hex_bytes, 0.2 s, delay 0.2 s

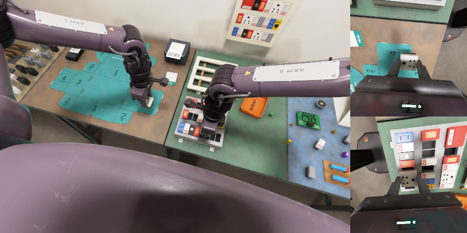R 126 616 260, 0 100 0, 29 0 96, 44. L -121 601 386, 0 100 0, -30 0 -95, 44. Base. Camera 710, 0 89 46, 100 0 0

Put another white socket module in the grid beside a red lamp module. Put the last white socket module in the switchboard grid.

8027E889680C8187E3B0A800800800800800800B0F800800800
